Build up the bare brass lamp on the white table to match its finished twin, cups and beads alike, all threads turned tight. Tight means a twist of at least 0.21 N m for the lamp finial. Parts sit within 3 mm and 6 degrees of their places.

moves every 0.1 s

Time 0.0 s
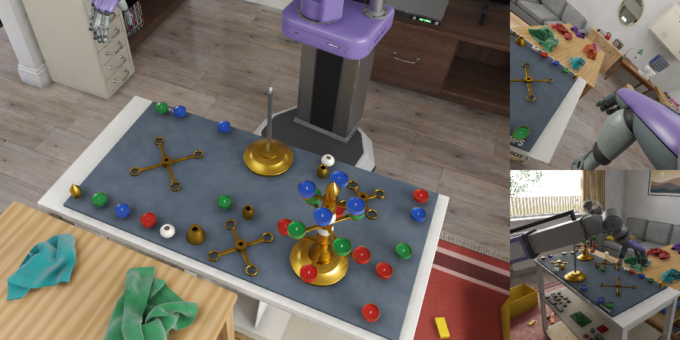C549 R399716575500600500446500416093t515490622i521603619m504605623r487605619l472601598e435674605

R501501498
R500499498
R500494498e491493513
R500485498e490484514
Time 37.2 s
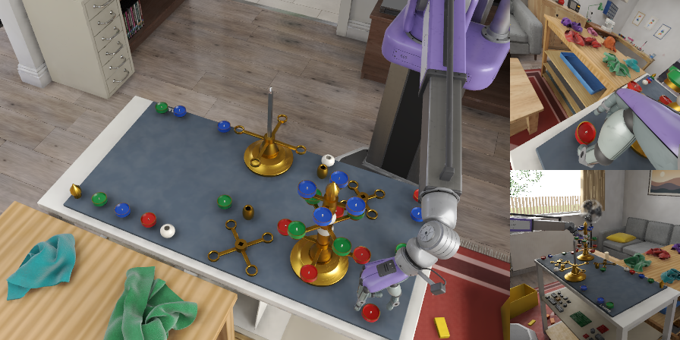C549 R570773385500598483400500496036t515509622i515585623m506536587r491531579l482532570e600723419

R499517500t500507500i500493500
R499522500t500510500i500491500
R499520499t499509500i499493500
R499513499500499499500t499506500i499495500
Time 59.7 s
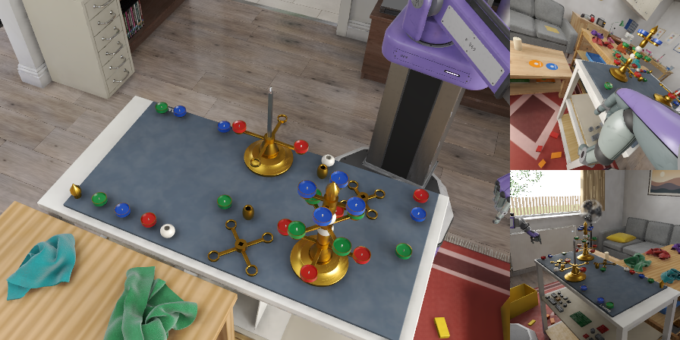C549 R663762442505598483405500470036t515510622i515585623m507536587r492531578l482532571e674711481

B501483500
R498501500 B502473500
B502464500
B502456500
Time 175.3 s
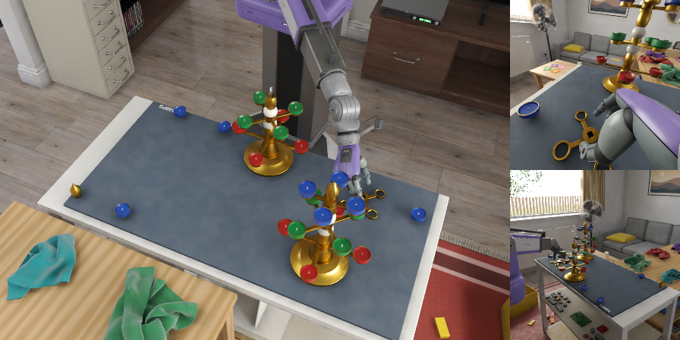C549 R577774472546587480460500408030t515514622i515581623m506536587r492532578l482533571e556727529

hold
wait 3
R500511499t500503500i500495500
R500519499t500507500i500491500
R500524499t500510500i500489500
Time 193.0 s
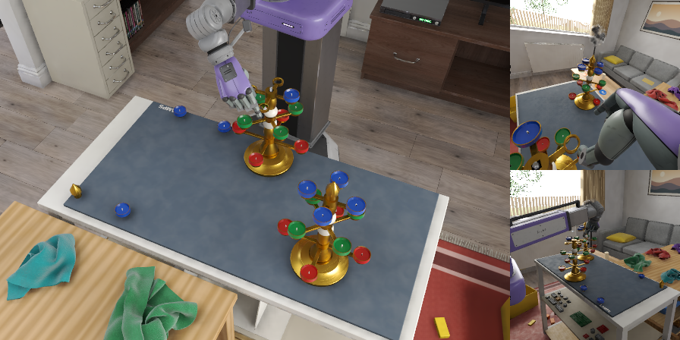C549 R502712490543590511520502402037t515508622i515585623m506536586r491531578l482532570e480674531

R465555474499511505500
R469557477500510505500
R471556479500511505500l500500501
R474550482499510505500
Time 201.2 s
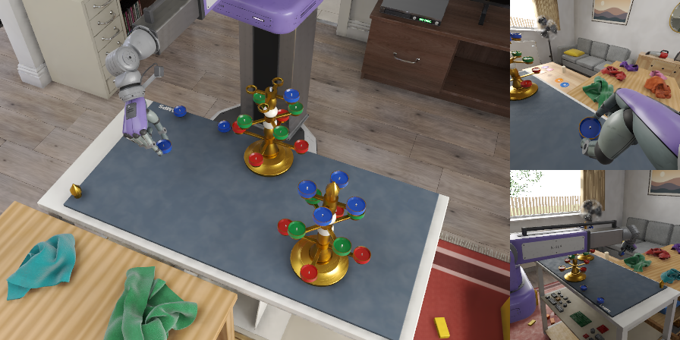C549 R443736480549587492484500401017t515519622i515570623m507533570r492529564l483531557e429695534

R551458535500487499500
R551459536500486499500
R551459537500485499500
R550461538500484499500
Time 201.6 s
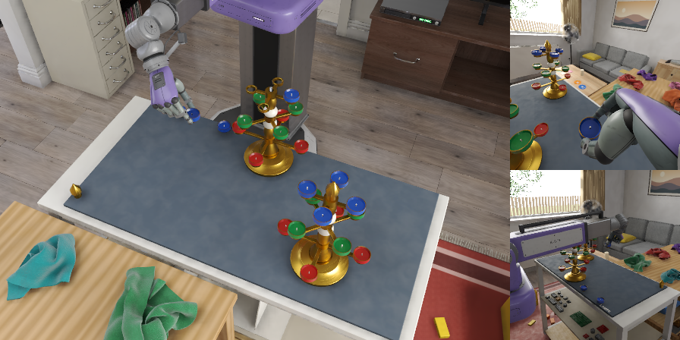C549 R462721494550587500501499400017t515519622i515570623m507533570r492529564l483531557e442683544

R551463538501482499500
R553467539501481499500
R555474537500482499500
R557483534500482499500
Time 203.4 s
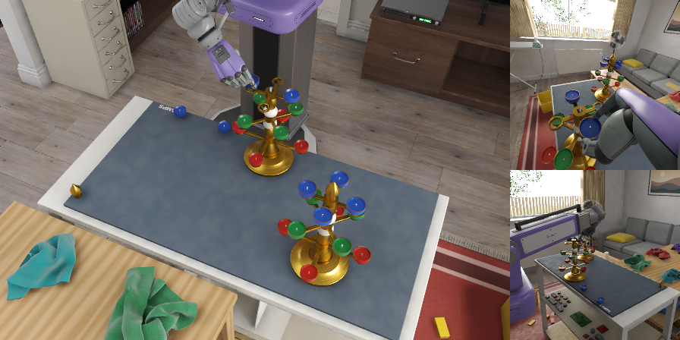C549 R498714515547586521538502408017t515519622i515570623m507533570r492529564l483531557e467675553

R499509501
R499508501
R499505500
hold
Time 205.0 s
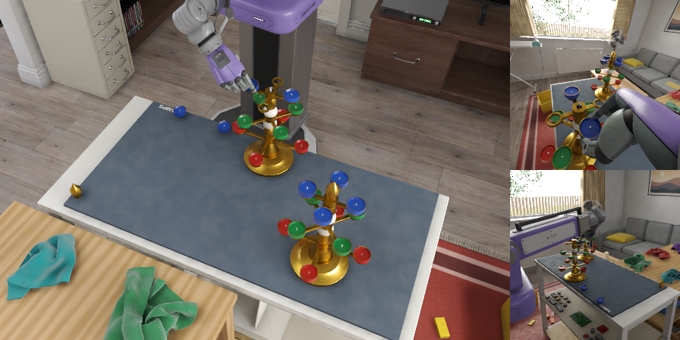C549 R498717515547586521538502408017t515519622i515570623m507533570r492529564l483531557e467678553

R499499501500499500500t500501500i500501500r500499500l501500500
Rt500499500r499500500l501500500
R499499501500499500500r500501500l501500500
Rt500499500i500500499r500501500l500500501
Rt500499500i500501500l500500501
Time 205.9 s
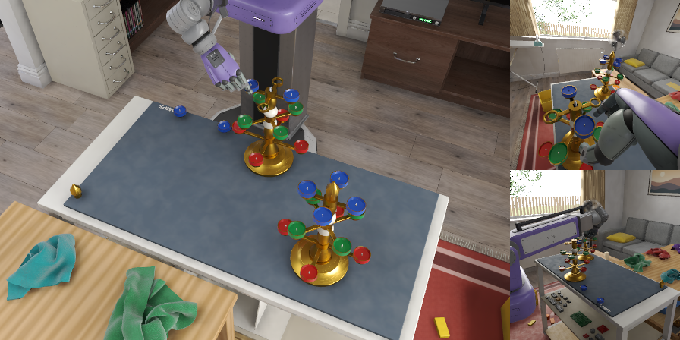C549 R493716514546586523541502409032t515511622i515582623m507534575r492529569l483531560e462677551

R453534504499494500500m500502509l499501509
R455548511499493500500m499502507r500502505
R463556519499494500500l500502506
R472559528499496501500r500501502l500501502
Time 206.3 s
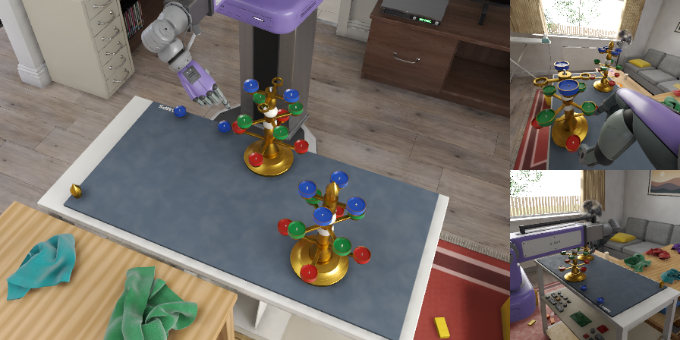C549 R478729516545586525547501412035t515510622i515584623m506536584r492531577l482531568e448690551

R482561535499497501500m500501502l500501502
R491560539
R499558539500498501500
R505556538500498501500m500500501
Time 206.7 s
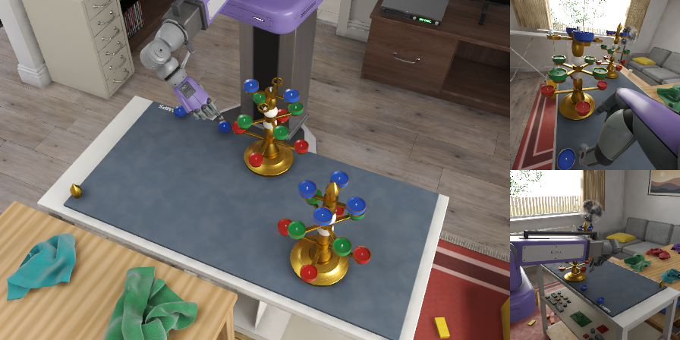C549 R472755530544586526550500414036t515510622i515585623m506537586r492531578l482532570e444709562

R509549532500497501500
R511540525
R509527516500498501500
R506515509
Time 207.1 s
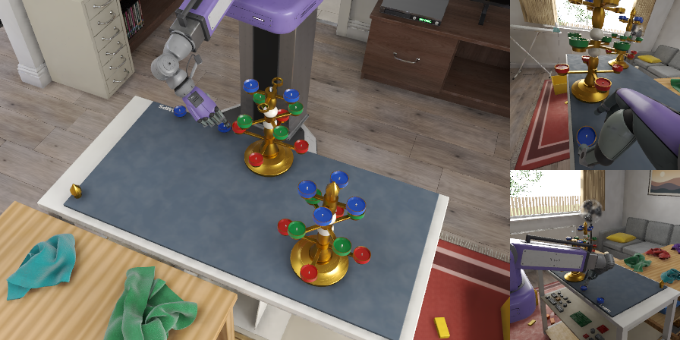C549 R475771540543586527553500415036t515510622i515585623m506536587r492531578l482532570e448722570

R502506504
hold
R500499501
hold
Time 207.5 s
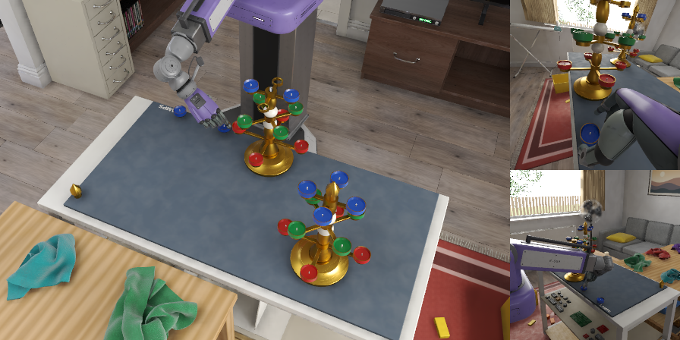C549 R476773541542587527553500415036t515510622i515585623m506536587r492531578l482532570e448723571

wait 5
R500500500
hold
hold
hold
R500507500i500499500
R500514500t500504500i500495500
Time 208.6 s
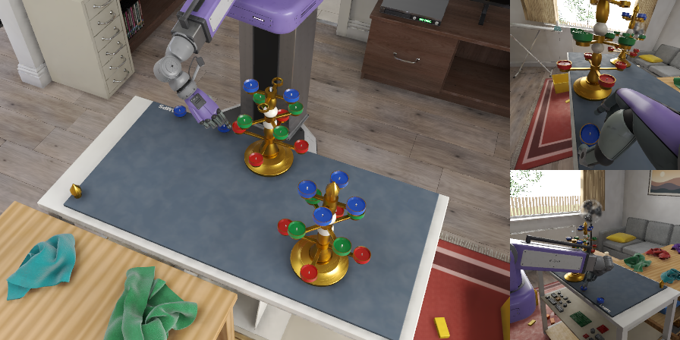C549 R476773541542587527553500415036t515510622i515585623m506536587r492531578l482532570e448724570

R500519500t500507500i500492500
R500517500499500500500t500510500i500490500
R500512501t500508500i500494500
Rt500506500i500495500
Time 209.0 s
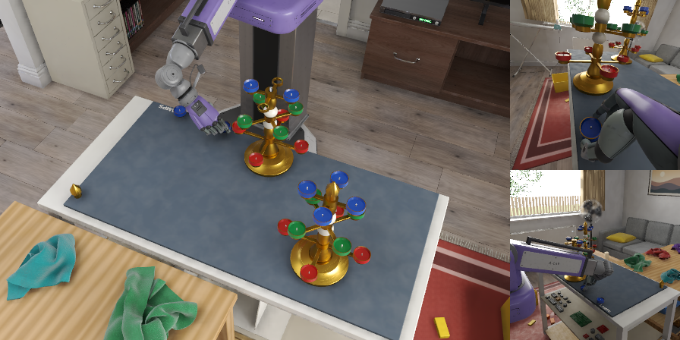C549 R476780541542587527553500415022t515519622i515574623m506536587r492531578l482532570e448729570

R499500501500500500500t500501500i500497500
Rt500498500i500494500m500500499r500500499
Rt501504499i501488499m500498496r500499496l501499497
Rt501510498i502485498l502499496
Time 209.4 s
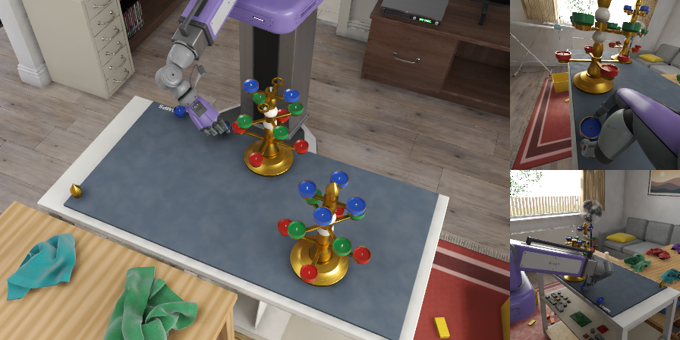C549 R476780541542587527553500415021t515518622i515571623m506536586r492531577l482532569e448729570

Rt501512497i502488498m500498496r500499496
Rt501519496i501484497m500498496r500499496l502499496
Rm501498496r500499496l501499496
Rt501518496m501499496r500499496l501499496
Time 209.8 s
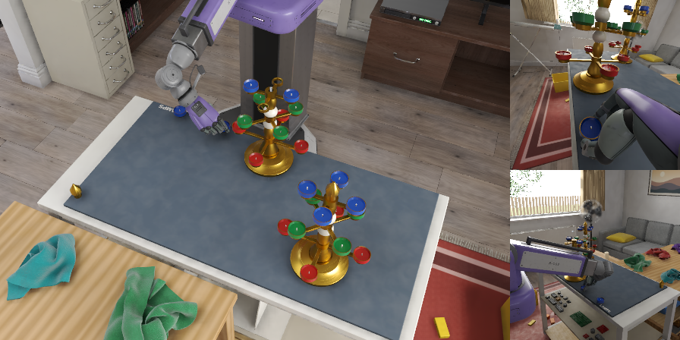C549 R476780541542587527553500415018t515519622i515570623m506534581r492530573l483531565e448730570

Rt501515497m500499496r500499496l501499496
R499494500500499500500t501513497i502485497m500499496r500499496
R498483499t501512498i502486498m500499496r500499496l500500498
R497467497500497500500t501511498i502488498m500499496r500499496l500501498
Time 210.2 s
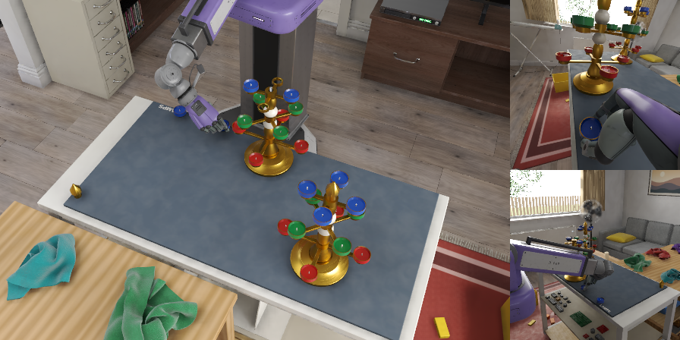C549 R476778540542587527554500416018t515518622i515570623m507532576r492529569l484530560e448728570

R497452493500497500500t501514497i502487498m500499496r500500496
R498442486500496500500t501513497i502488498m500500497l500501499
R500436479500497499500m500500497r500500497l500501499
R503436473500497499500t500512498m500501498r500500497
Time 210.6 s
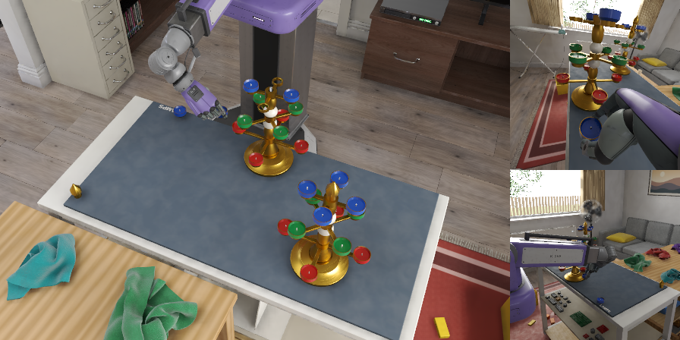C549 R475758536540587529558500418018t515518622i515570623m507532572r492528566l483531557e447712564

R505436468500498499500t501513497i501487498m500501498
R506438464500498499500t501515497i501486498
R508441461t502516497
R510442459500499499500t501513498
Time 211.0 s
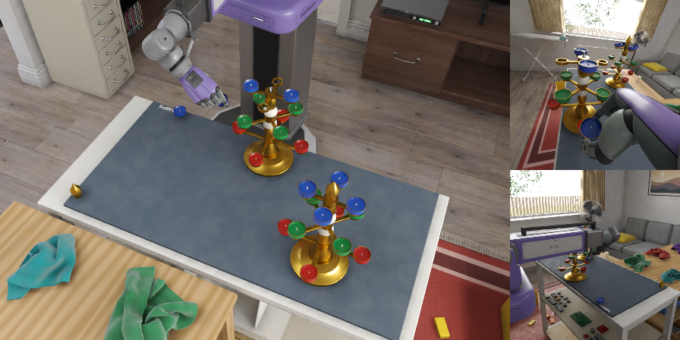C549 R477738525540587530559500420018t515519622i515570623m507533570r492528564l483531556e448693551

R513442458500498500500t501510498i501490498
R519443459500497500500t501508499i501493499m500500501r499501499l501500501
R526446462499496499500t501506499i501494499m500500503r499501500l501500503
R537457467499495499500t501510498i501493499m500500504r500501502l501500504
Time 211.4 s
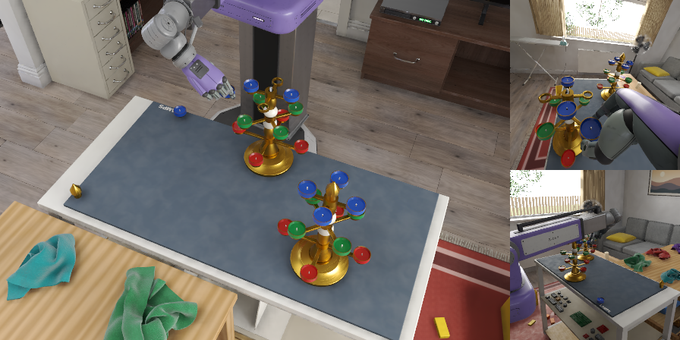C549 R485715507538587531563501422019t515517622i515570623m507533571r492529565l483531557e453676535

R547475473500495499500t501515497i502488498m500500502r500501500
R550493480500495499500t501517496i502485498m500500499r500500498l501500501
R543506486t501518496i502484497l500500499
R530511492t502517496i502483497m500500498r500500497
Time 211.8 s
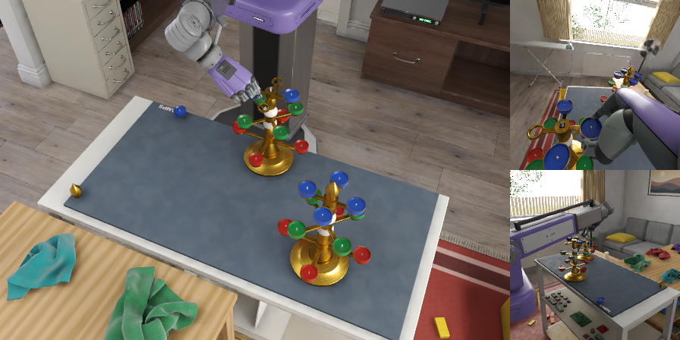C549 R502709499537587534568500426017t514519622i515570623m507533572r492529566l483531558e467671525

R517509496t501512498i501486498m500500498
R508504499t501510498i501489498r500500498l501500500
Rt501509499i501490499
Rt501507499i501493499m500500501l501500501
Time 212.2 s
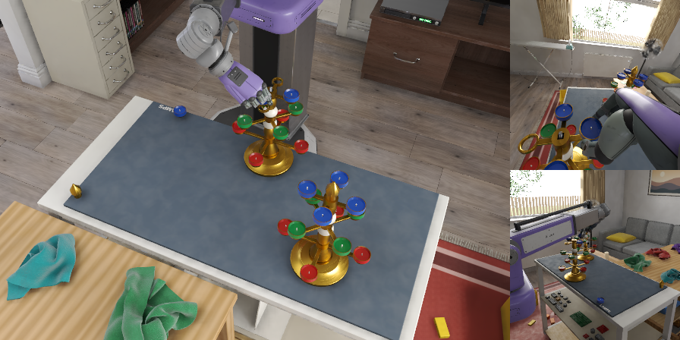C549 R507712497537586534567500426018t514518622i515570623m507533570r492529564l483531557e471674524

Rt501507499m500500503r499500500l501500503
Rt501506499m500500504r499500501
Rt501509498m500500504r499500502l500500504
Rt501513497i502488498m500500501r500500499l501500502
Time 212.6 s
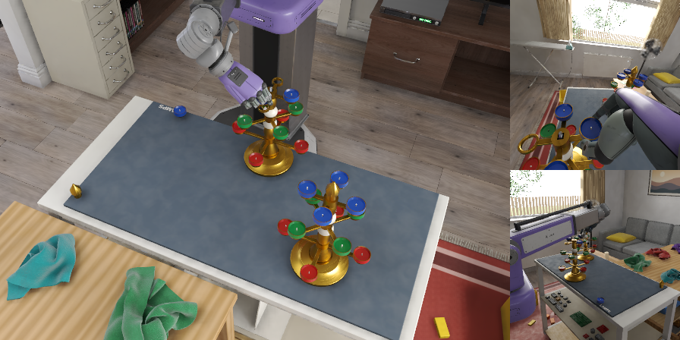C549 R507712497537586534567500426019t515518622i515570623m507533574r492529567l483531559e471674524

Rt501516497i502486498m500500498r500500497l501500500
Rt501517496i502484497m500500497l501500499
R500499501i502483497m500500497l500500499
R501502500501500501500t501514497i502484497r500500497l500500499
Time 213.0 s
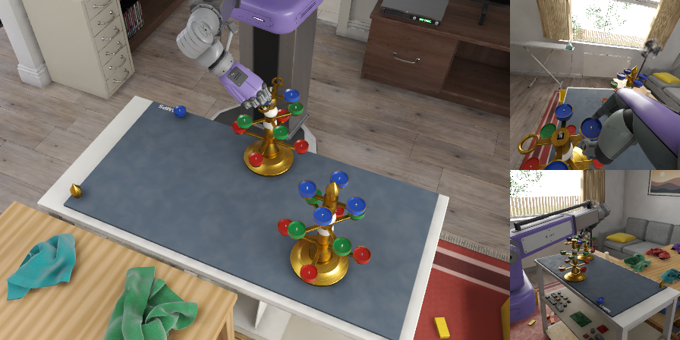C549 R507712497537586534567500426018t514519622i515570623m507533571r492529565l483531558e471674524

R502505500502500502500t501513497i502486498m500500498
R501508500
R500508501t501512498i501487498l501500500
R500508501t501511498i501488498
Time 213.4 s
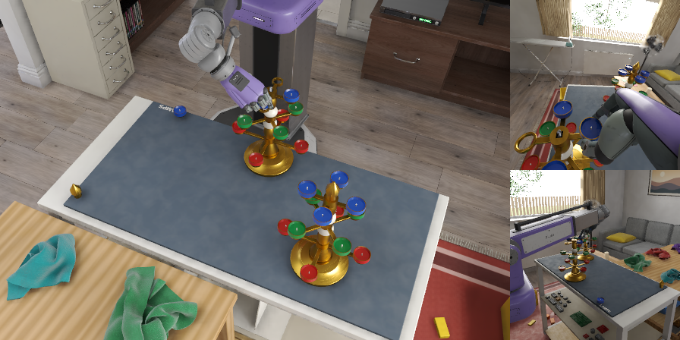C549 R507715497536586535567502426018t514518622i515570623m507533570r492529564l483531557e472676523

R500507501t501509499i501490499
R500504501t501508499i501492499m499500501l501500501
Ri501492499m499500502r499501500l501500502
Rt501507499i501494499m500500504r499501501l501500503
Rt501505499i501495500m500500505r499500503l501500504
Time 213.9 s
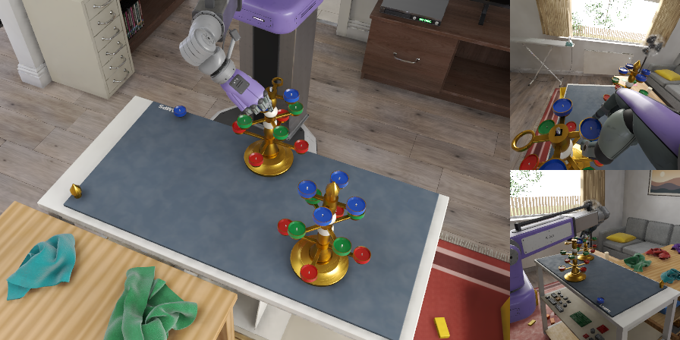C549 R507717497536586535567502426019t515517622i515570623m507533571r492529565l483531557e472677523

Rt500505499i500496500m500501505r500500504l501500505
Rt500504499m500501505r500500504l500501505
Rt500505499m500501504l500501505
R500499502t500507499i501495500l500501503
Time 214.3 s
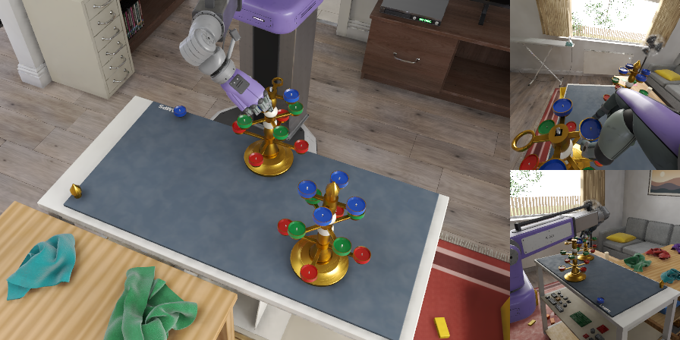C549 R507717497536587535567502426020t515517622i515570623m507533578r492530570l482531563e472677523

Rt500510498i501494499m499500500l501500501
Rt501510498i501493499m500500498r500500497l501500499
R499499502501500500500t501509499m500500497l501500498
Rt501513498i501489499m500499496r500500496l501500497
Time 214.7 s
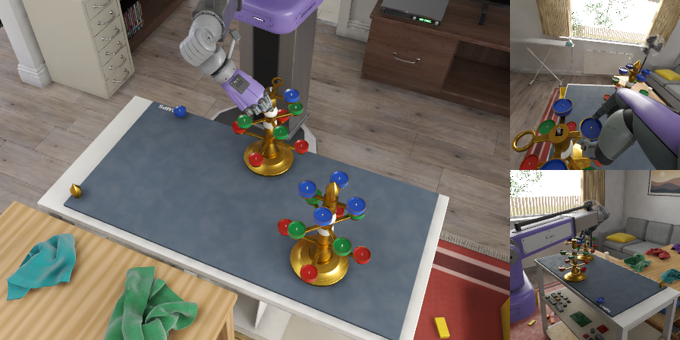C549 R507717497536586535567503426019t514518622i515570623m507534577r492530570l483531562e472677523

Rt502517496i502484497m500499496r500499496l501500497
R500499501t502517496m500499496r499499496l501500497
Rt501508499i501492499m500500499r500500499l501500500
R500499501499499500500t500499500i500501500m500501502r500501502l500500502
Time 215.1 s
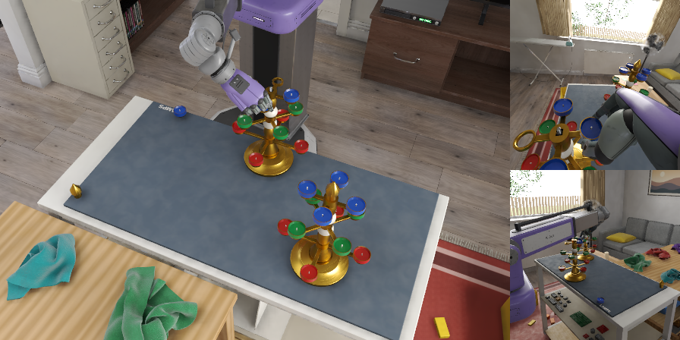C549 R507717497536586536567503426018t514519622i515570623m507533573r492529566l483531559e472677522

R500499501499498500500
Rt500499500i500501500
Rt500499500i500501500m500500501
Rt500499500i500501500
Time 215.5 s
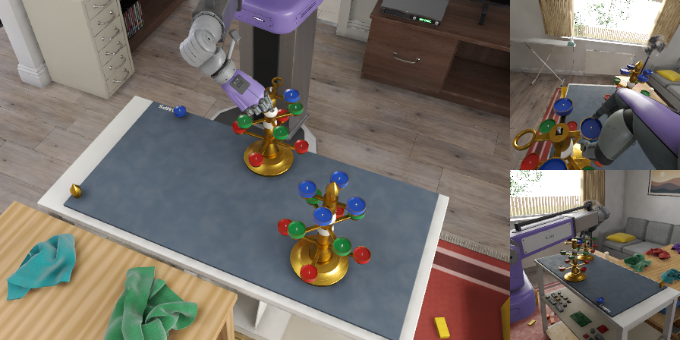C549 R507717497535586536569503427022t514516622i515572623m507534576r492530569l482531561e472677522

R495493501499502500500t500495500i500505500m500500501r500500501l500500501
R488484500496504499500t500493500i500510500m500501503r499500503l500500502
R476478505494508500500t501491500i500512500l500502504
R461478516494512503500t501495500m500501503r499501503l500502505
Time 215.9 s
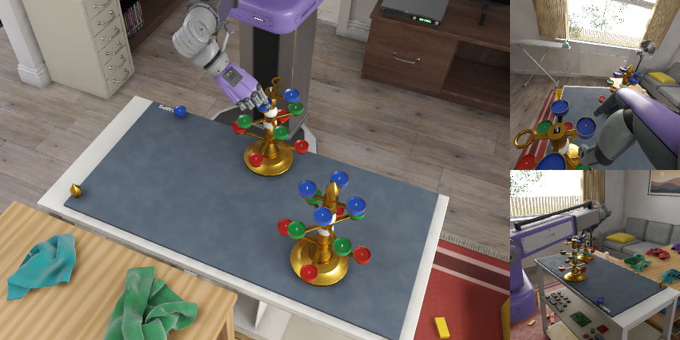C549 R502712497537588529563499423035t515508622i515583623m507535578r492530572l482532564e469674525

R453492528497511506500t500498500m500501503r500501503
R451512537499505508500t500501500i500501500m499502507r500501503l500500506
R456533541499496507500t500502500r500501503
R461546542495488506500t500502500m500501505r500501503
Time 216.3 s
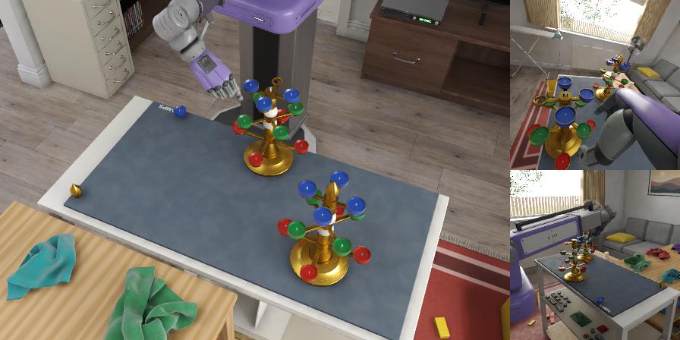C549 R486715508532591525559501419037t515508622i515585623m506536584r492531576l482532569e458674540

R466552542492485505500m500500502r500500502
R471556542490487506500
R474556542490491507500
R474556541490494507500
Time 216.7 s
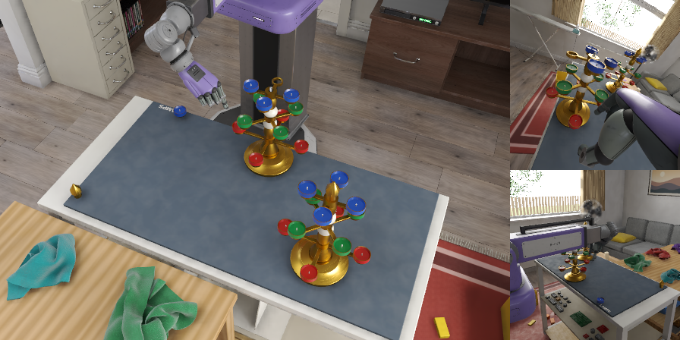C549 R473739524521596516571496430036t515510622i515585623m506536586r492531578l482532570e450690554

R471553541493496506500
R467551541496497505500
R462547542499497505500
R458543543500496504500
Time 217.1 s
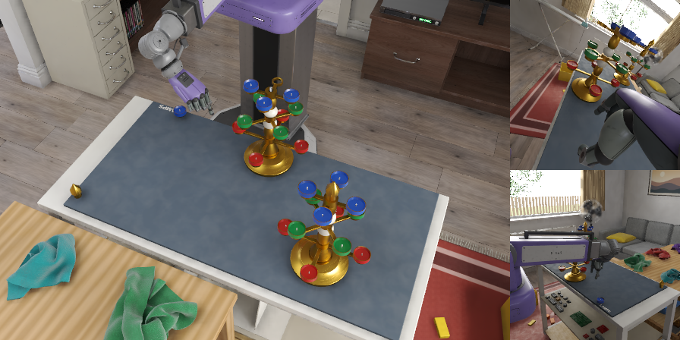C549 R460758539515598512575496433036t515510622i515585623m506536586r492531578l482532570e443705569

R456537544501496503500
R457532544501496503500
R463524539501496502500
R470518532501496502500
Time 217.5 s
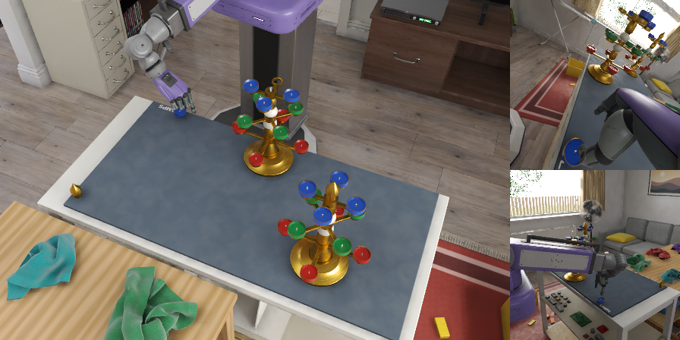C549 R444770554512598512578498437036t515510622i515585623m506536586r492531578l482532570e431715581

R479511521
R488506511
R495502505
R498500503
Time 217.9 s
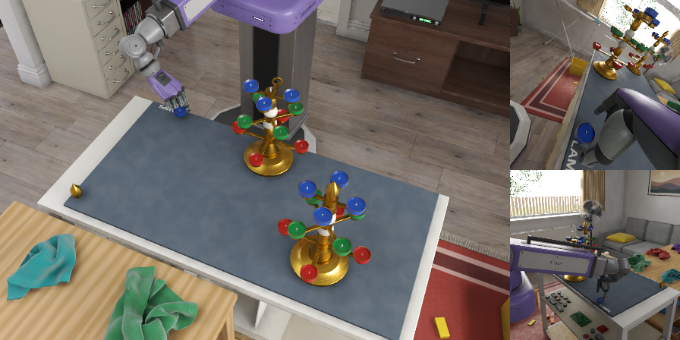C549 R440772559511598513579499439036t515510622i515585623m506536586r492531578l482532570e427718584

R499500502
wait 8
R500500500
hold
hold
hold
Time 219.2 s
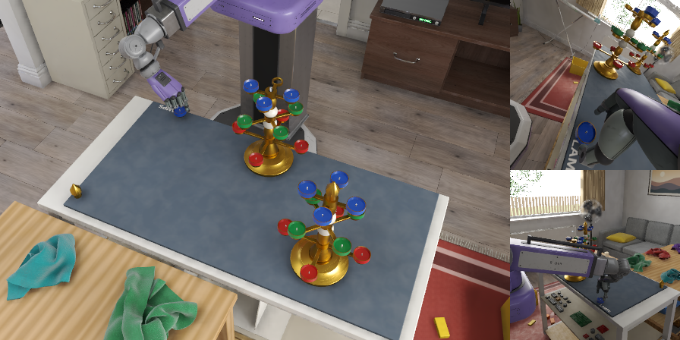C549 R440773559511598514579500439036t515510622i515585623m506536586r492531578l482532570e427718584

R500506500500499500500t500502500i500496500
R499514500t500505500i500493500
R499519500t500509500i500490500
R499518500t500509500i500494500
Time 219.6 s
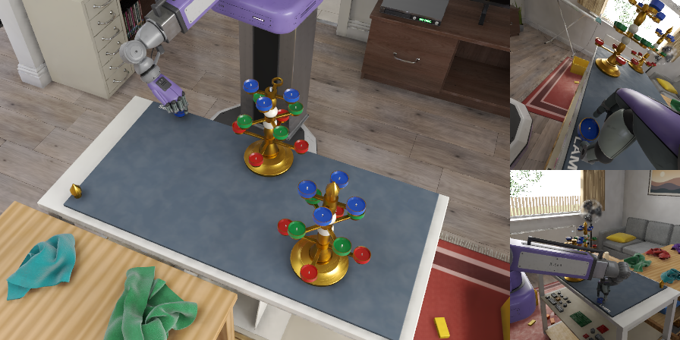C549 R440777558511598514579500439028t515514622i515578623m506536586r492531578l482532570e426721583

R500511500t500507500i500494500
Rt500505500
Rt500504500i500496500
Rt500498499i500496500r500500499
R500500501t501504498i501490499m500499496r500499496l501500497
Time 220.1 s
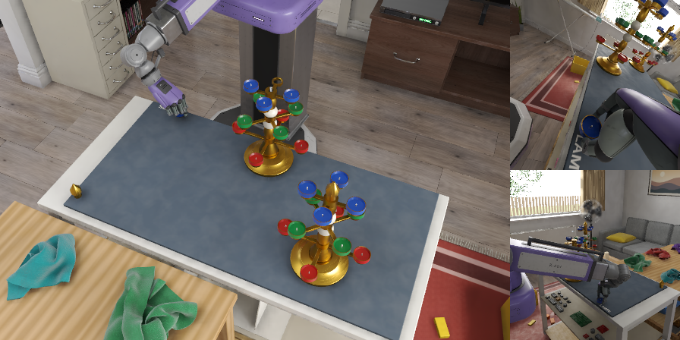C549 R440780558511598514579500439020t515520622i515574623m506536586r492531578l482532570e426724583

Rt501510497i501486498m500498496l502499496
Rt501512497i501488498m500498496r500499496
Rt501516497i501486498m500498496r500499496l502500496
Rm500499496r500499496l502500496
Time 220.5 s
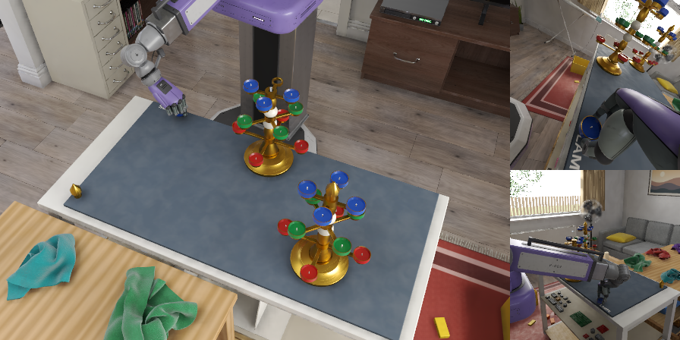C549 R440780558511598514579500439018t515519621i515571623m506534582r492530574l483531566e426724583

Ri502485498m500499496r500499496l501499496
Rm500499496r500499496l501499496
R502494497500501501500t501512498i502486498m501499496r500499496l500499496
R507484492t500510498i501489498m501499496r500499496
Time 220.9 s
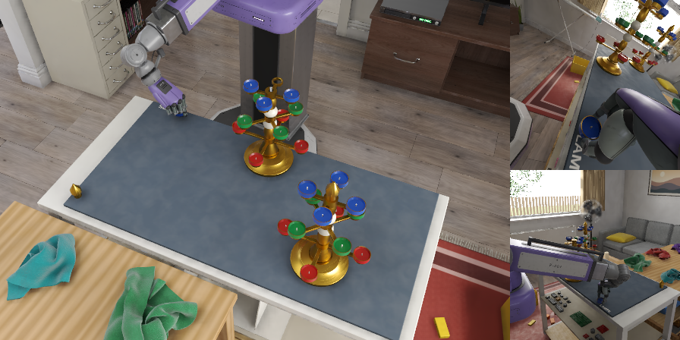C549 R440780558511598514579500439017t515520622i515571623m506533577r492529570l484530561e426723583

R514473481499503503500t500508499i500492499m500499496r500499496l500501498
R522465469498505505500t500506499i500494499m500500496
R528459458498506505500t501510498i501492499r500500498
R531455454497505504500r500501498
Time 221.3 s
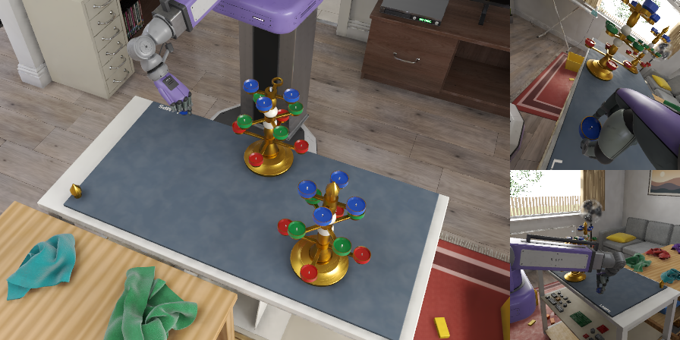C549 R447768548506599512576503435018t515519622i515571623m507532572r492528566l483531558e435713577

R531451454496503503500t501511498i502490499m500500499
R531449456495502502500t501512497i502489498m500500499r499501498l501500500
R531446457495501500500i501488498r499500497
R531445459495500499500t501510498i501489498m500500499
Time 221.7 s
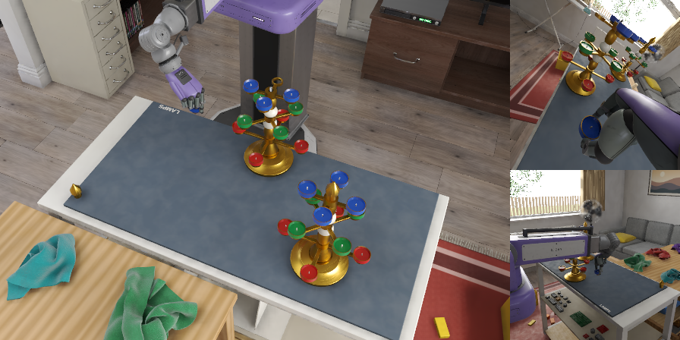C549 R457752533503600508574503433017t515520622i516571623m507533571r492529565l483531557e446697566

R531444461496499499500t501513497i501486498r500500498
R532443462496498500500t501515497i501485498
R533444464497497500500
R536443466498496500500t501513497
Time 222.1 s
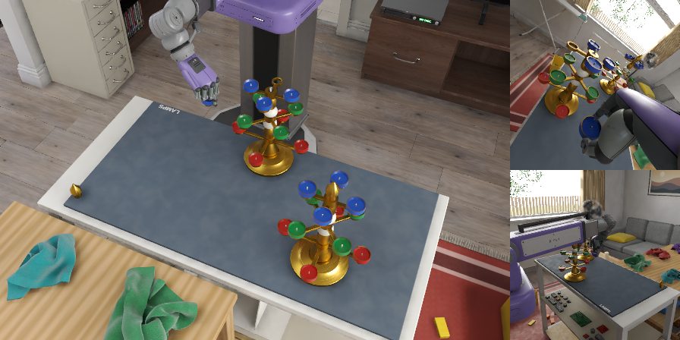C549 R471729516502600503575500434017t515520622i515571623m507532570r492529564l483531557e455681554

R541445472500496500500t501510498i502489498
R547447481502495500500t500507499i501493499
R554455496503496499500t500505499i501495499m500500501l500500502
R560465512503497499500t500508499i501493499m500500503r499501500l500500503
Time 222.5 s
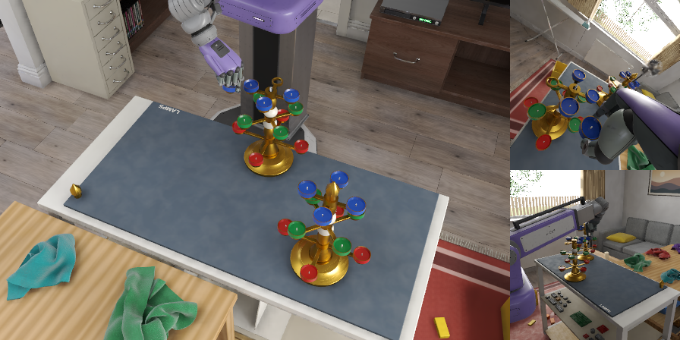C549 R489709508502600505579502439018t515519622i515571623m507532570r492529564l483531557e469664544

R561481526501494498500t501513497i502488498m500500502l501500502
R560494533499487498500t501515497i502485498r500501499l501500501
R552507532500485496500t501516496i501484497m500500499r500500498l501500500
R538518527505488495500i501484497m500500498l501500499
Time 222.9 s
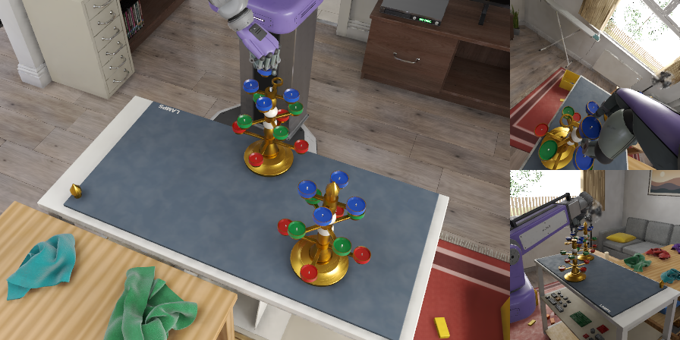C549 R508705517502600506585501447017t515520622i516571623m507532572r492529565l483531558e485662551

R520521518508494494500t501514497r500500498
R508516511507498495500i502485497
R502508505504500497500
R500502503502500498500
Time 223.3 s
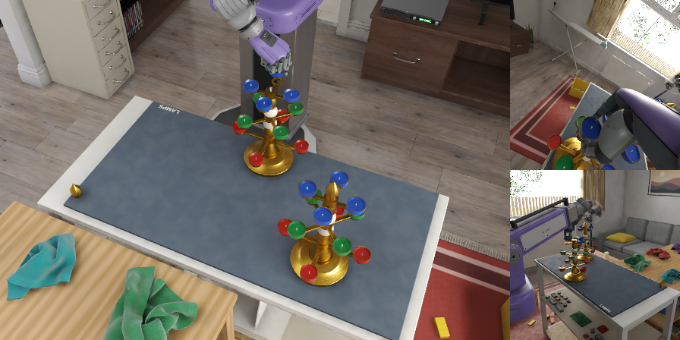C549 R517711524507599514589500453017t515519622i515570623m507532570r492529564l483531557e488668551

Rt501516496
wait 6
R499499501
hold
hold
R500503501501500500500
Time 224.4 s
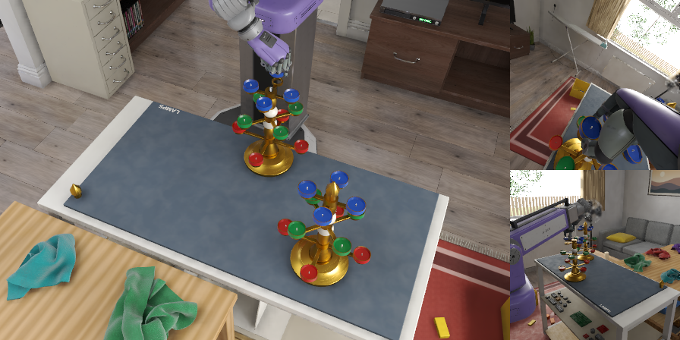C549 R517712524508598515589500454017t515520622i515571623m507532570r492529564l483531557e487668551

R500506500502500500500
R500509500
R500508500501500500500
R499508501
